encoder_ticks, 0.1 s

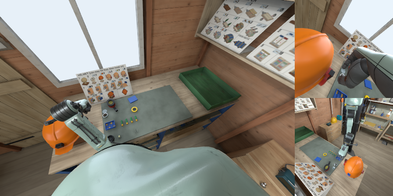R joints -16 22 128 -18 -115 16, 580 101 204, 0 2 -100, 98 -22 0, 16, tips 19 31 148, 20 81 150, 8 52 90, -13 48 80. Torso joints 586. Base. Head -36 52. Camera 91 -44 780, 50 -36 -78, -59 -81 0
1870,2297,3506,1848,736,2231,16,19,31,148,20,81,150,8,52,90,-13,48,80,586,0,0,2048,1640,2636

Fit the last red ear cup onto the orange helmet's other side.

1937,2313,3487,1947,759,2094,18,20,30,148,20,83,150,8,52,89,-13,48,80,586,0,0,2048,1642,2636
